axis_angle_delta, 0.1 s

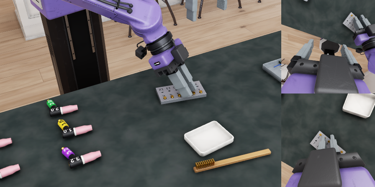R 603 3 28, 49 24 -84, 44 -90 0, 17. L 514 137 174, 0 0 -100, 0 -100 0, 94. Camera 1154 -466 574, -68 41 -61, 55 83 -6

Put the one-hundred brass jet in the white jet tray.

right position: 0.0 0.0 0.0; gripper: 1.1
left position: 0.0 0.0 0.0
